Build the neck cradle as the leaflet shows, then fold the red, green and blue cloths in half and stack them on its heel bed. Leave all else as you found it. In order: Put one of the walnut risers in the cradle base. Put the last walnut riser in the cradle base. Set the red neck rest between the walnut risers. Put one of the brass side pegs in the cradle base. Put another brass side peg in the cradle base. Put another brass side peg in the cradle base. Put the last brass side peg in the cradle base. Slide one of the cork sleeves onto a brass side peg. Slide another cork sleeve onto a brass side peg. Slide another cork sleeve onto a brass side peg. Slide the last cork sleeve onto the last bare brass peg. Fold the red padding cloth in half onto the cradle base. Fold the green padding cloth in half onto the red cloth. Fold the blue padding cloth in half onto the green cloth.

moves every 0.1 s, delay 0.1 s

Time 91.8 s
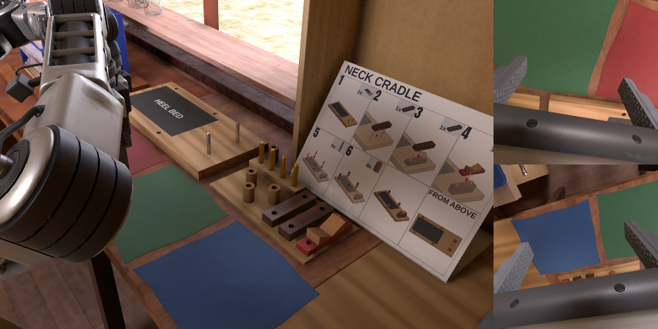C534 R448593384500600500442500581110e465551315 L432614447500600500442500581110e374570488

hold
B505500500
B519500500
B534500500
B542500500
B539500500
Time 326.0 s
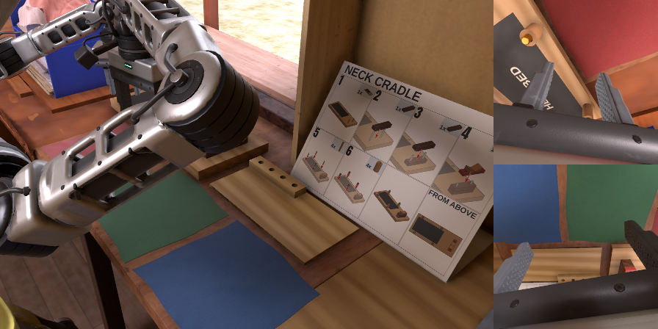C534 R457593417500600500423500563110e490550354 L421621511500600508400500504051e355595503

L518500494500504500500 B500500519
L517500494500504500500 B500500518
R501500499 L516500494500504500500 B500500517
L516500494500504500500 B500500517
R501500499500501500500 L516500495500503500500 B500500516
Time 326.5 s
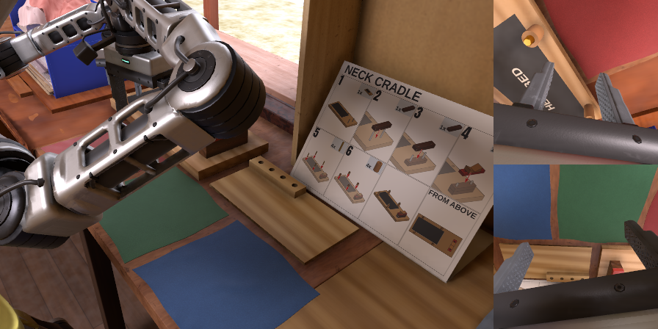C534 R455593422500600500418500558110e492550361 L422621511500600508400500504051e356594500

R500500499 L515500495500503500500 B500500515
L514500495500503500500 B500500514
R500500499 L514500495501503499500 B500500514
L513500496501503499500 B500500513
R501500499 L512500496500503500500 B500500512
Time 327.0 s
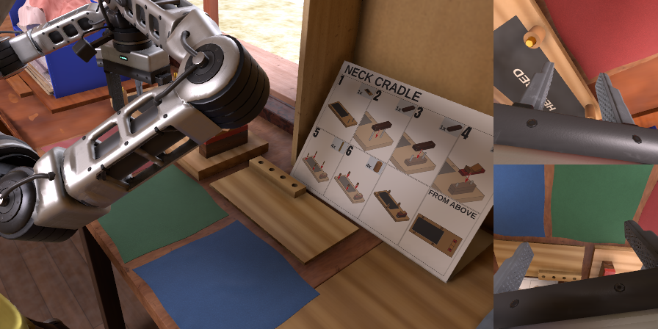C534 R453593426500600500416500554110e493550367 L423621511500600508400500505051e356593497

L512500496500503500500 B500500512
R501500499500501500500 L511500496500503500500 B500500511
L510500496500502500500 B500500510
R500500499 L510500496500502500500 B500500509
R501500499 L509500497500502500500 B500500508
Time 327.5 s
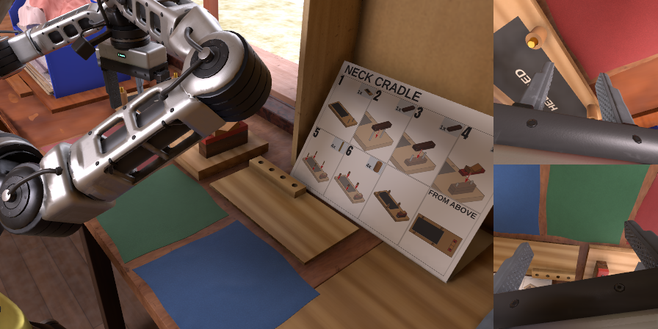C534 R451593428500600500414500551110e494550372 L424621510500600509400500505051e357592495

R501500499 L508500497500502500500 B500500507
R501500499 L507500497500502500500 B500500507
R500500499500501500500 L507500498 B500500506
R500500499 L506500498500501500500 B500500505
R501500499 L506500498500501500500 B500500504
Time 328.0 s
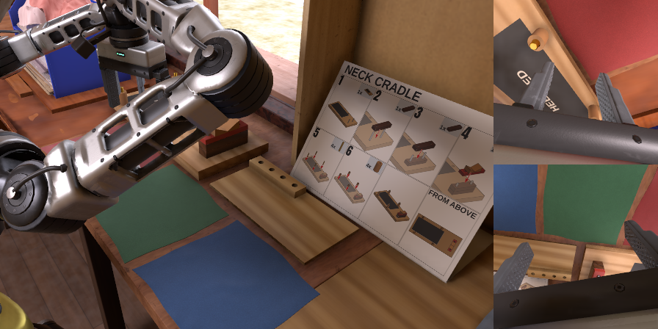C534 R450593430500600500413500549110e495550374 L425621510500600508400500506051e358591493

L505500499500501500500 B500500503
R501500499 L504499499500501500500
L503499499 B500500501
R501500499500501500500 L502500499500501500500
hold
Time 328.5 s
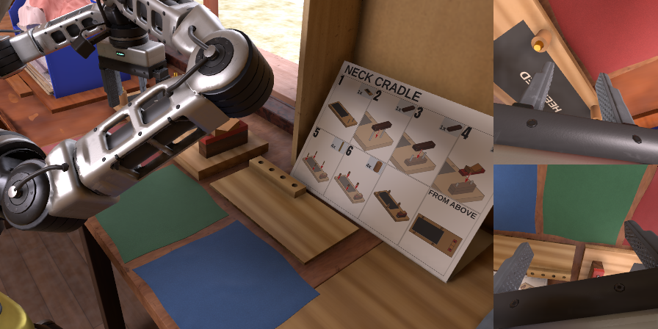C534 R450593430500600500413500549110e495551375 L426621510500600508400500507051e359591493

R500500499 L501500500
R500500499 L501500499
hold
hold
hold
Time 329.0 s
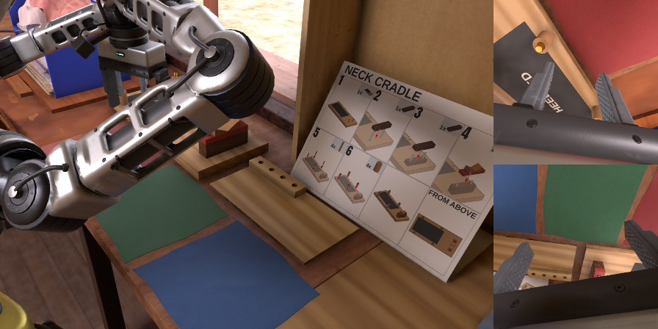C534 R451593429500600500413500549110e495551374 L426621510500600508400500507051e359591492

R499501501500502500500 L499500500500497500500
R499502502500503500500 L497500500500493500500e497495501
R498504504500505500500 L494501501499489499500e491494502
R497505505500507500495 L493501501499486499500e489492502
R496506505500508500500 L492501501499484499500e489489502
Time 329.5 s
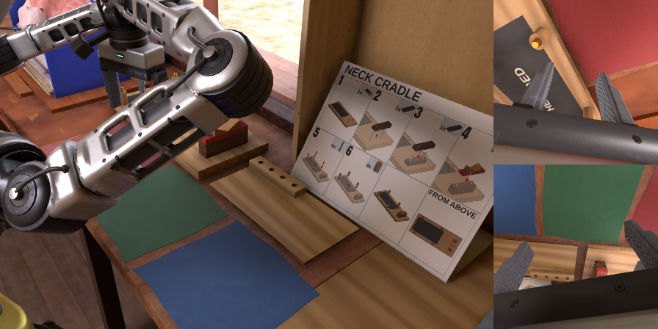C534 R450594431500600500416500554107e495551375 L424621510500600508400500495051e358589493

R497506506500509500500 L491500501499482500500e490485502
R496507506500509500500 L491501501499482499500e490485502
R496507506500509500496 L491502502499482499500e488488501
R496507506500509500500 L491502501499481499500e490495501
R497506506500509500500 L491501501499481499500e493502502
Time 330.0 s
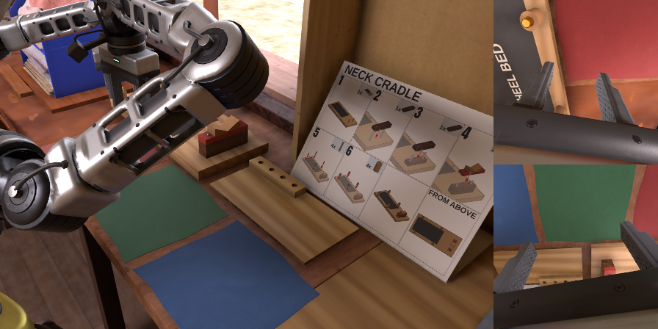C534 R448597434500600499426500567101e493549378 L420622511499600506407501463051e352583494

R497506506501509500500 L491501501498481499500e493503502
R496507506501509500496 L491502501498481499500
R496507506500509500500 L491501501499482499500
R496507506500509500500 L491501501499482500500
R496506506500509500500 L491502501499482500500
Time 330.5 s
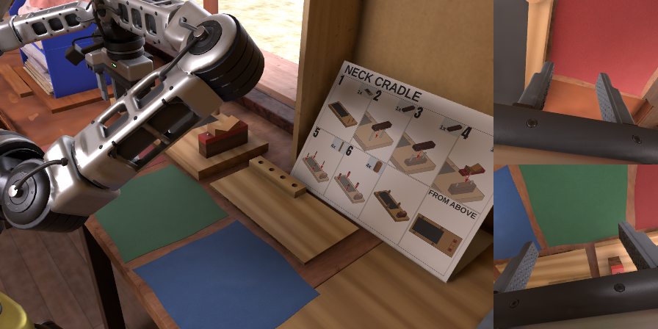C534 R446601437500600500439500579097e492548381 L415622511499600503426501433051e347584495

R496506506500509500495 L492502501499481499500
R496506506500509500500 L492502501499481499500
R496507506500509500500 L492503501499482499500
R497507506500509500500 L492504501499482499500
R496507506500509500496 L492503501499481499500
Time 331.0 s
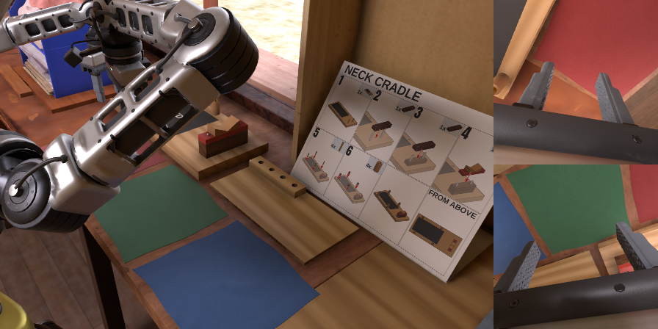C534 R444605440500600500453500588092e490547385 L410624512500600501453501412051e342585495

R495508507501509500500e494496506 L492503501499481500500
R494510509501510500497e494496507 L492504501499482500500
R494510509500510500500e494497510 L493505501500482500500
R494511509500509500497e494498511 L493504501500481500500
R493511509500509500500 L493505501500481500500
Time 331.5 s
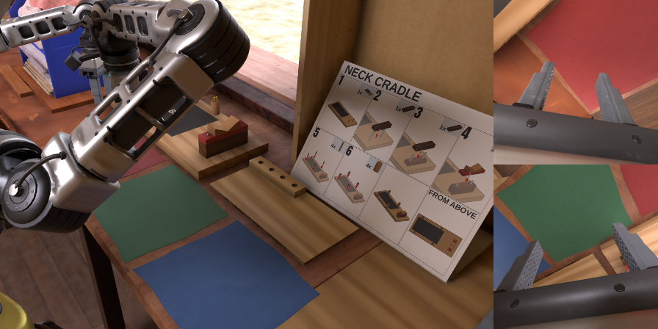C534 R441610445500600500471500596082e487545390 L406626512500600500491500400051e337586496

R493511509500509500500 L493505500500482500500
R493511509500510500500 L493506501500482500500
R494511509500510501495 L493506501500481500500
R494511509500509501500 L493506500500481500500
R494511509501509500497 L493506500500481500500
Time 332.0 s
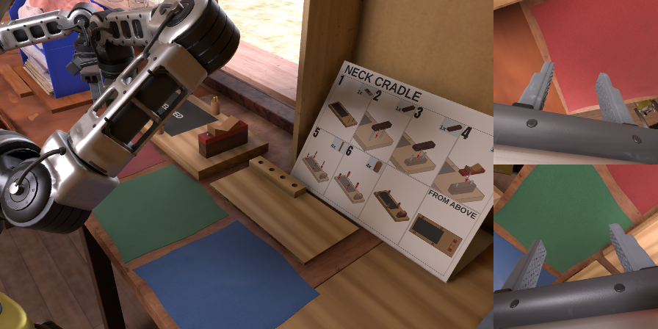C534 R438615450500600499487501599077e484545396 L402629513500600500522500402051e334588496

R493511509501509499500 L493506501500482500500
R493511509500509500500 L494506501500482500500
R493511509500510500500 L494507501500481500500
R493512509500510500495 L494507500500481500500
R494511509500509500500 L494506500500482500500
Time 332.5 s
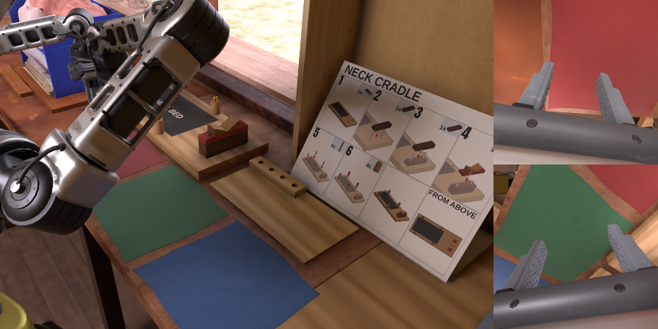C534 R434622454500600500505500600069e480546402 L399632513500600500554500416051e330589496

R494511509500509500497e491499510 L495506500500482500500
R493511509500509500500e490499510 L496506500500481500500
R493511509501510500500e491501510 L495506499500481500500
R494511509501510500500e492502510 L496506499499482500500
R494511509500510500496e491502510 L496507499499482500500
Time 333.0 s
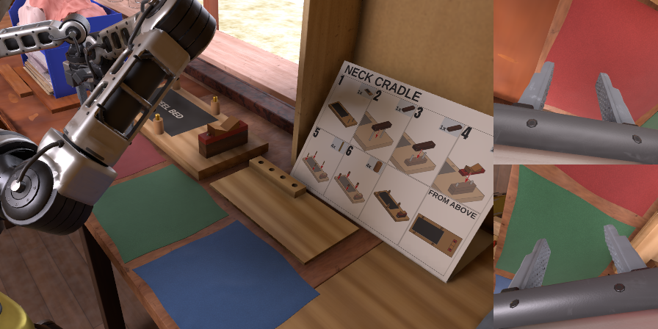C534 R431628459500600500523500597066e475546408 L396635513500600500580500440051e327591495

R494511509500510500500 L497507499500481500500
R493511509500510500500 L497506499500481500500
R493511509500511500500 L498505499500481500500
R494511508500511501496 L498506499500482500500
R494510509501510501500 L498507498500482500500
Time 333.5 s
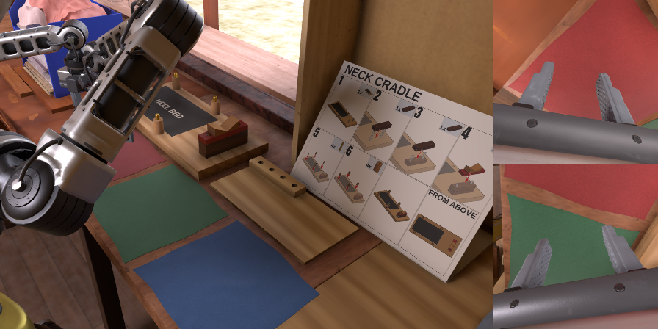C534 R427634464500600500541500591058e470548414 L395639512500600500596500471051e325593495

R494511509500510500500 L498507498500481500500e498498500
R493511509500511500500 L499506498500481500500e500498500
R493511508500511500496 L500506498500481500500
R494510508501510500500 L500506498500482500500
R494511509500510500500 L499506498500482500500
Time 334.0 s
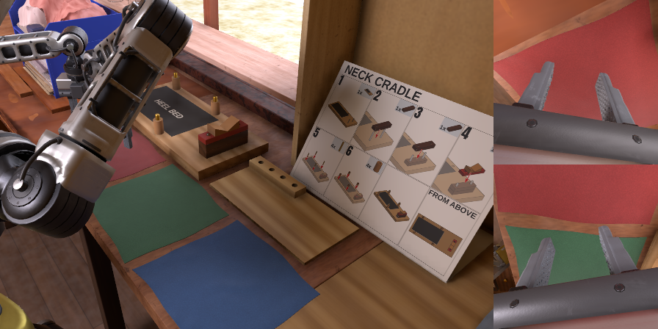C534 R423640469500600500560500580054e464551420 L394643511500600500600500509051e324594495

R494511509500510500500 L499506498500481500500
R494510508500510500496 L499506499500481500500
R495509507500511500500 L500505499500482500500
R495510507500511500500 L500506498500482500500
R494513508501509500500 L500511498500483500500
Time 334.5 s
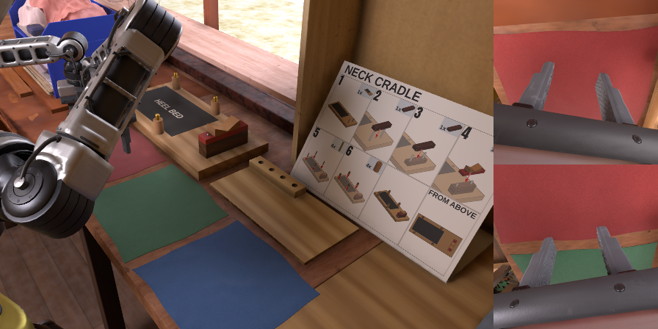C534 R420646474500600499575501567050e459554425 L394646510500600500590500543051e323595495

R494516509501507500500e488506510 L499515498500485500500
R495514507500505500500 L499514499500488500500
R497510504500504500500 L500510500500491500500
R498505502 L500505500
hold
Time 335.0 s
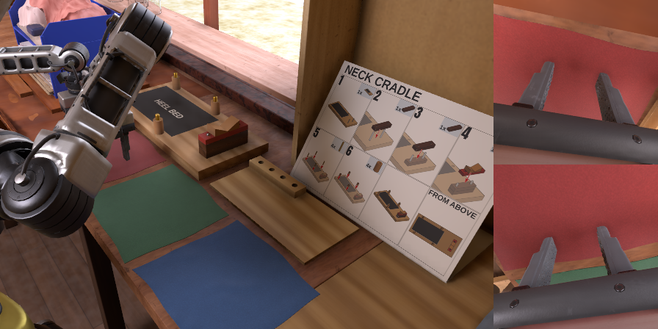C534 R418652477500600500580500560050e456557429 L394652510500600500580500560051e323597495

hold
hold
R500501500 L500501500
R500502500 L500503500
R501504500 L500504500
R501505500 L500505500
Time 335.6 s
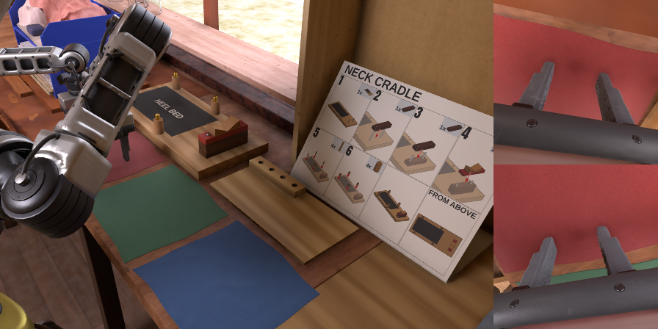C534 R418653477500600500580500560050e455558429 L394653510500600500580500560051e323598495

R500506500 L500506500
R500506500500500499500 L500506500
R500504500 L500504500
R500503500e504505501 L500503499
hold
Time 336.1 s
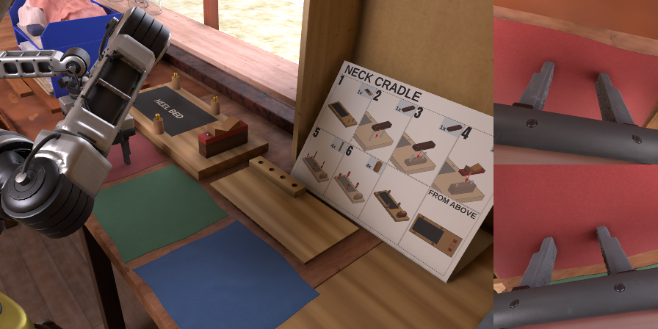C534 R418655477501600500580499560050e455560430 L394655510500600500580500560051e323599494

L500501500
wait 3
R500501500 L500501500
R500503500 L500503500
R500504500 L500504500
R500503500 L500503500
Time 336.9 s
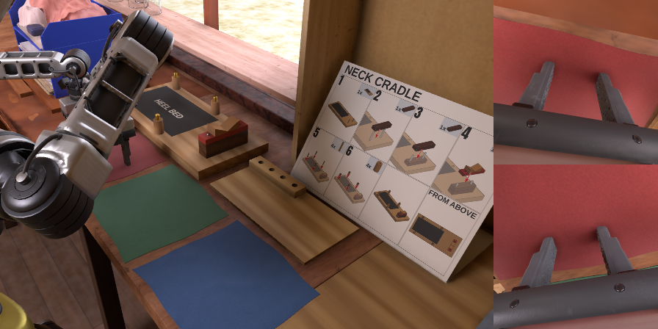C534 R418656477500600500580500560050e456561430 L394656510500600500580500560051e323599494

R500504500 L500504500500500500497
L500504500499500500496
R500503500
R500503500500500500493 L501504500500500500496
hold
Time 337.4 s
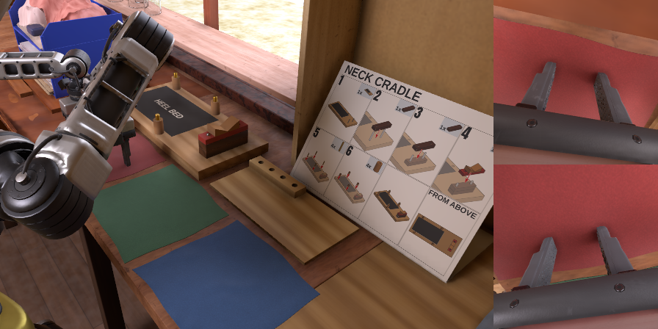C534 R418656477500600500580500560050e456561430 L394656510500600500580500560044e323599494

L500504500
hold
R501503500500500500496 L500504500500500500494
hold
R501502500499500499493 L500504500500500500495
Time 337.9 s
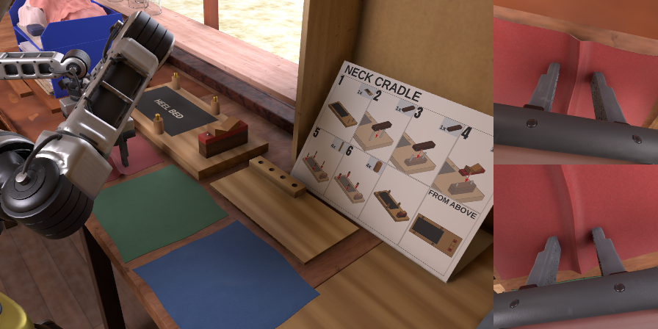C534 R418656477500600500580500560040e456561430 L394656510500600500580500560038e323599494

R501503500
R500503500500500500496 L500504500499500500494
hold
R501503500500500500494 L500504500500500500495
hold
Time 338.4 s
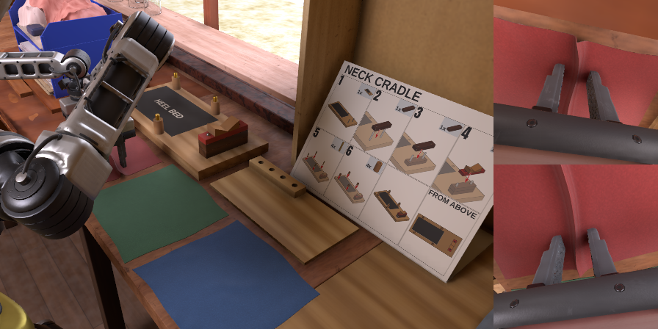C534 R418656477500600500580500560023e456561430 L394656510500600500580500560024e323600494

R501503500500500500495 L500504500500500501495
hold
R500503500499500500494 L500504500500500500494
hold
R500503500500500499496 L499504500499500500495
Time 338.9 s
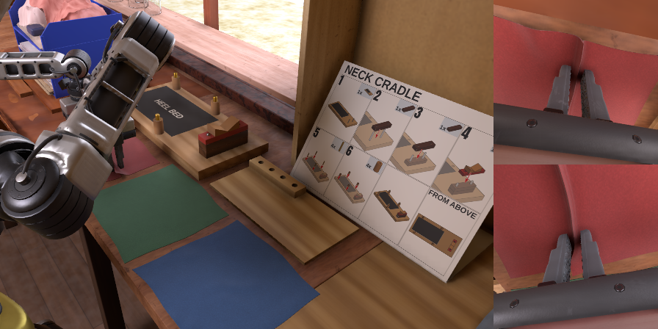C534 R418656477500600500580500560014e456561430 L394656510500600500580500560014e323599494

hold
R500503500500500500495 L500504500500500500495
R500503500499500500495 L500504500500500500495
hold
hold
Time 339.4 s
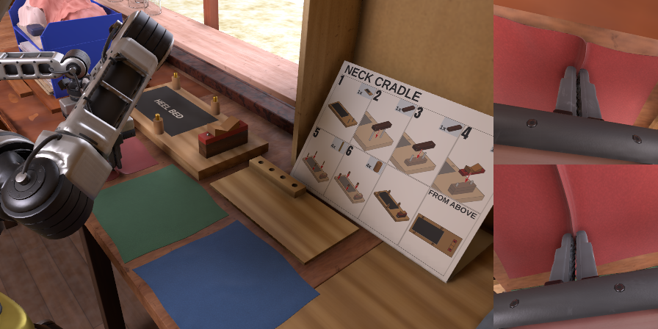C534 R418656477501600500580499560004e456561430 L394656510500600500580500560002e323600494

hold
R501503499500499501490 L500505500
hold
R501503500500500500500 L500504500
R500503500
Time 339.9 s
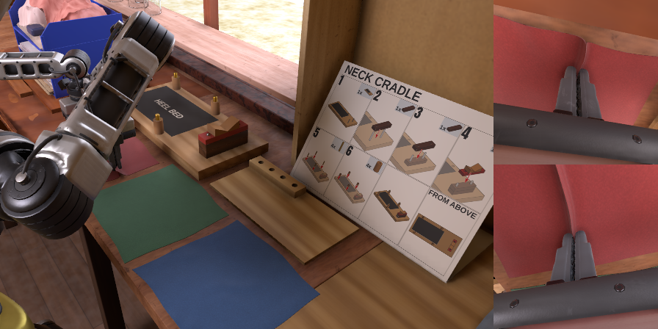C534 R418656477500600500580500560002e456561430 L394656510500600500580500560002e323600494

hold
hold
hold
hold
hold
R500504500
hold
R500503500
hold
hold
hold
hold
hold
hold
hold
hold
L500505500
hold
L500504500
R500504500
hold
R500503500
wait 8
L500505500
hold
L500504500
R500504500
hold
R500503500
hold
hold
hold
hold
hold
hold
hold
L500505500
hold
L500504500
hold
hold
L500503500
R500502500 L500502500
R500500500 L500500500
R501498500 L500498500
R501495500 L500496500
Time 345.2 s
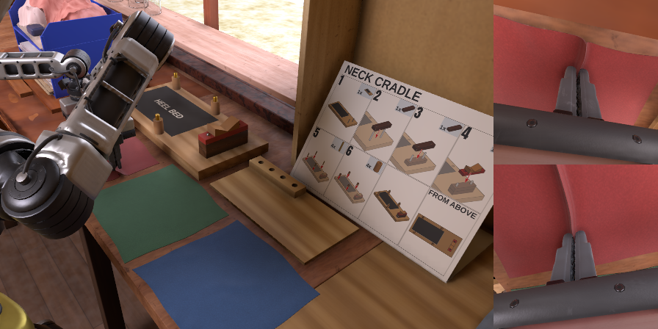C534 R418655477500600500580500560002e456560430 L394656510500600500580500560002e323599494

R500493500 L500493500
R499490500 L500489500
R500487500 L500486501
R501486500 L500486501
R500486500 L500487500500500501500
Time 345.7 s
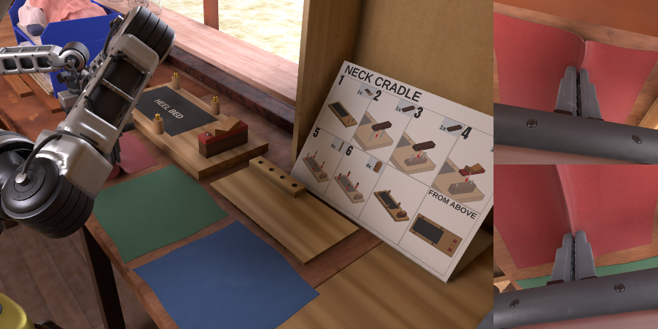C534 R418650477500600500580500560002e457558429 L394650510500600500580500560002e323598495

R500487500 L500487500
R500487500 L500487500
R500487500 L500487500
R500487500 L501487500
R500487500499500500500 L501487500
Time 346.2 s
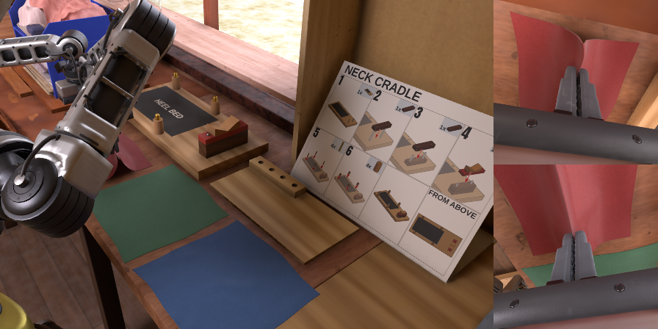C534 R418643477500600500580500560002e458555427 L394643510500600500580500560002e324595495

R501487500 L500487500
R501487500 L500487501
R500487500 L500487500
R500487500 L500487500
R500487500 L500486501
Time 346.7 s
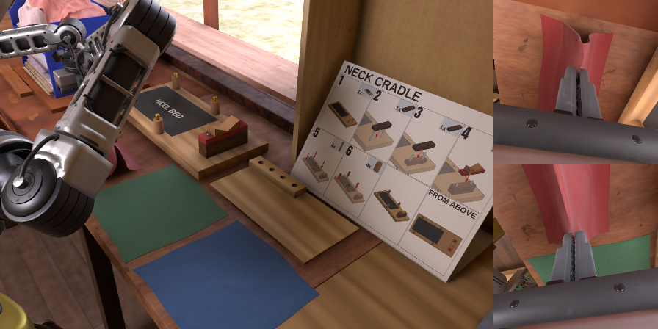C534 R419636477500600500580500560002e458552425 L394636510499600500580501560002e324592495

R500487500 L500487501
R500487500 L500487500
R500487500 L500487500
R501487500 L500487500
R501487501 L500487500
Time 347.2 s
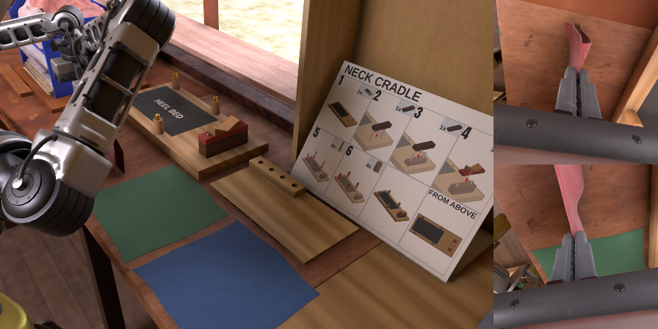C534 R419629477500600499580500560002e458550423 L394629510499600500580501560002e325589495

R500487500e498493496 L500487500
R500487500e498493496 L500487500e501490499
R500487500e499495496 L501487500e501488499
R500488500e500496496 L501488501e501488499
R500490500 L500489500e501490499
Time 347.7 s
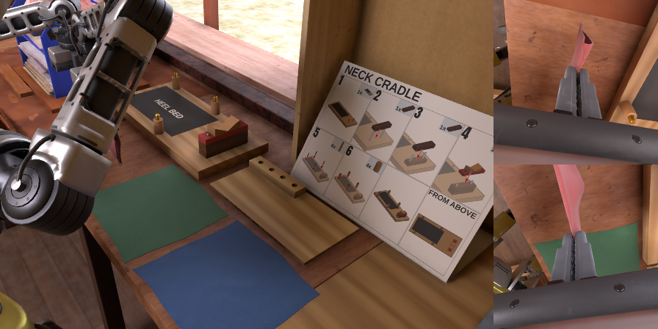C534 R419621477500600500580500560002e458546420 L394621510499600500580501560002e326583495

R500492500 L500492500e500493499
R500494500 L500494500
hold
hold
hold
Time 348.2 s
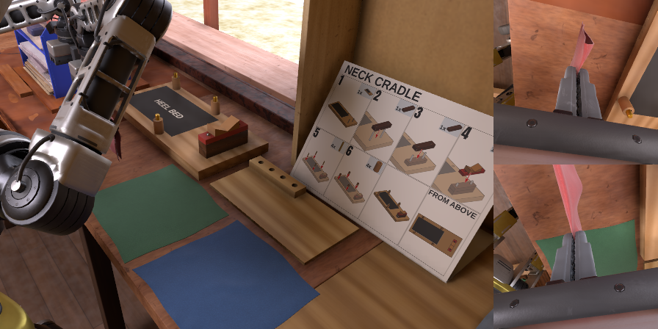C534 R419618477500600499580500560002e458546420 L394618510499600500580501560002e326581494

R500500500
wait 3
R501499501 L500499501
R501498501501500500500 L501498502
R501497502501500499500 L502497502501500499500
R502497503501500499500 L502496502502500498500
R502496504502500498500 L502496503502500498500
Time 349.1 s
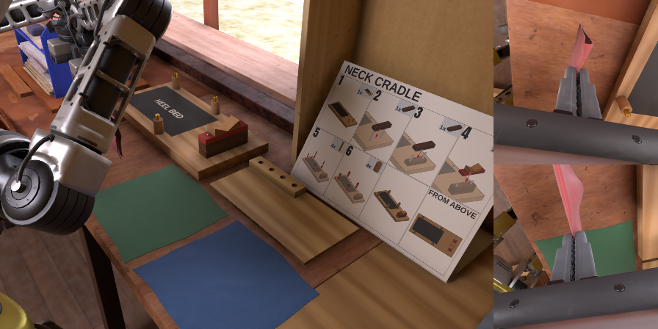C534 R419617478501600501580499560002e458545419 L395618511500600501580499560002e327581494

R504494505503500498500 L503494505502500498500
R506489508504500496500 L506489508504500496500
R509484512506499494500 L509484512506499494500
R509483513506499494500 L509483513507499493500
R509485513506499494500 L508485512506499494500
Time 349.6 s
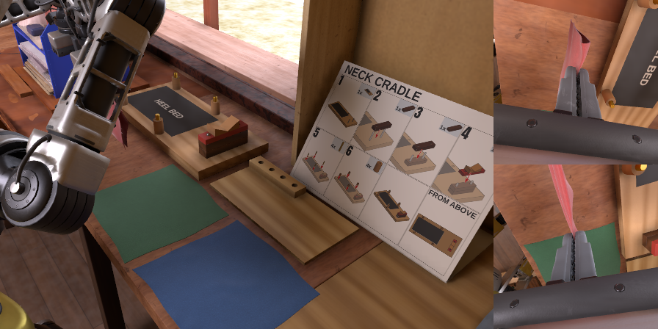C534 R422612482508599508579488560002e456543418 L398612515508599508579489560002e327579494

R509488513506499494500 L508488512506499495500
R509489514506500495500 L509489513506499495500
R510491514506500495500 L509491513506500494500
R510493515506499495500 L509493514506500494500
R510495516506499495500 L510496516506499495500
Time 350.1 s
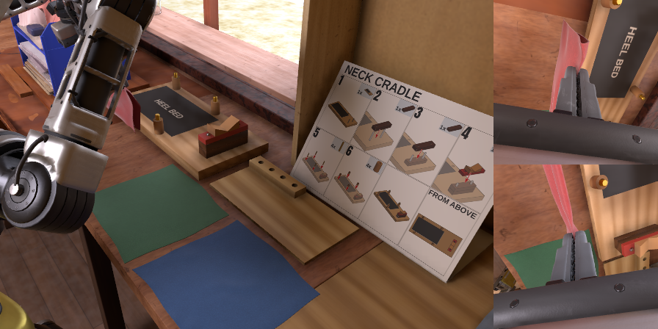C534 R428606489518597519577475559002e453541417 L403606522518597519577474559002e327577494

R510498517506499495500 L511497516505499495500
R510500517505499495500 L510499516505499496500
R510500517505499495500 L510500516505499496500
R510500516506499495500e494501503 L510501516506499495500
R510500516506499496500e494500502 L510500516506499495500
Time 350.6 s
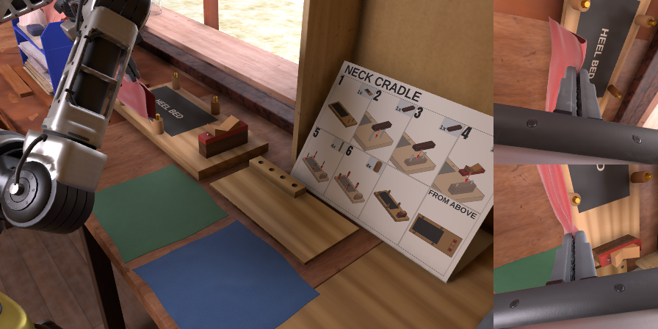C534 R433605499526592528573462557002e451542419 L408605530526592528573462557002e329578494

R510500516505499496500 L509500516505499495500
R510500517505499496500 L510500516505499496500
R510500517505499495500e501507506 L510500516505499496500
R510499517506499495500e504509507 L510500516506499495500
R510500516506499496500 L510500517506499495500
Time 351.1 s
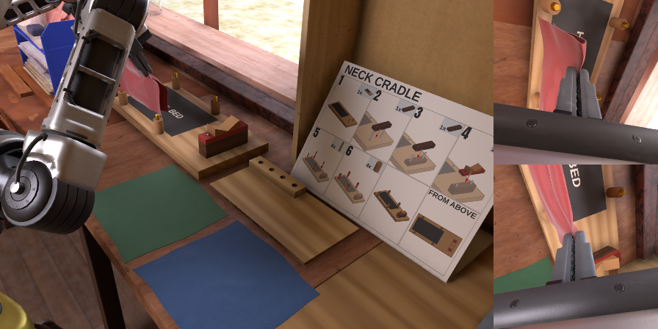C534 R439605507533587537568451554002e449544421 L414605539533587537568451554002e331579495

R510500516506499496500 L510500516505499496500
R510500516505499495500e500508506 L510499516505499496500
R509500517505499495500e502511508 L510500516505499495500
R510500517505499495500e502510507 L509501516506499495500
R510501516506499496500e503509506 L510501515506499495500
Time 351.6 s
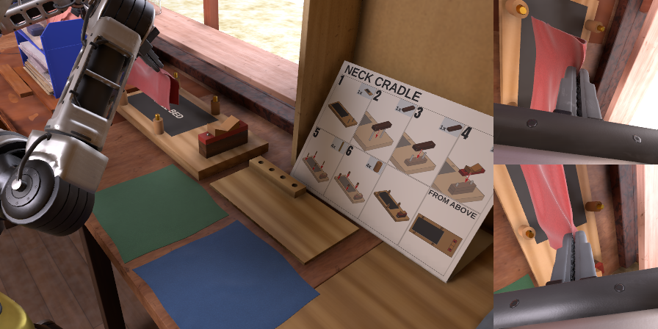C534 R444605516539580546563441550002e450549425 L419605548539580546563441550002e334581495

R511502515506499496500e505511507 L510501515505499496500
R512502515505499495500 L511502515505499496500
R512504514504499496500 L512504514505499496500
R510505513504499496500e502510506 L511506513504499496500
R511506512504500496500e505513506 L511506512504500496500
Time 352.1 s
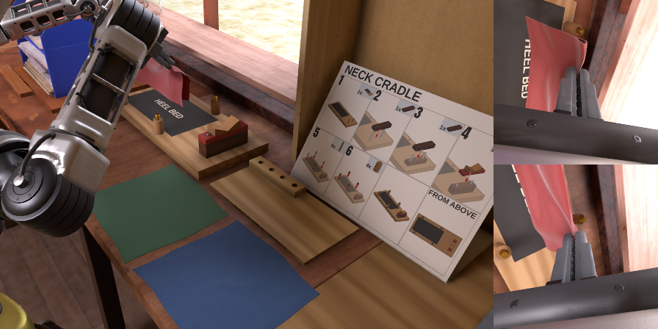C534 R450606524544572553557432546002e451554428 L425606556544572554557432546002e337584496

R512507512504500497500 L512507511504500496500
R512508512504499497500 L512508511503499497500
R512508511504499496500e504512505 L512508510503499497500
R512508510504500496500e505514505 L512508510504500496500
R512508511503500497500e504514505 L512509511504500496500
